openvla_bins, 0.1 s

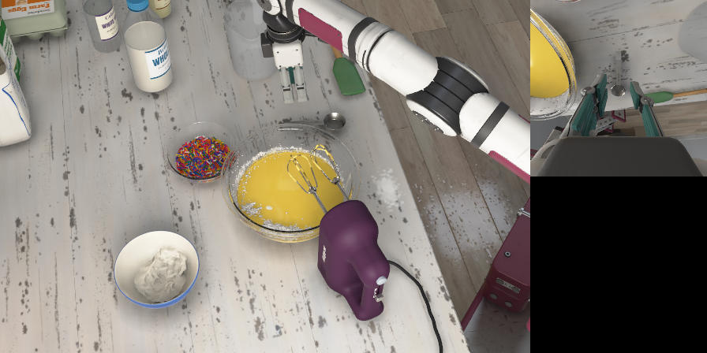R 57 -177 1549, 14 57 81, -4 -81 58, 38. Camera 1293, -3 -58 -81

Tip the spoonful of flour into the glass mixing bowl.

done
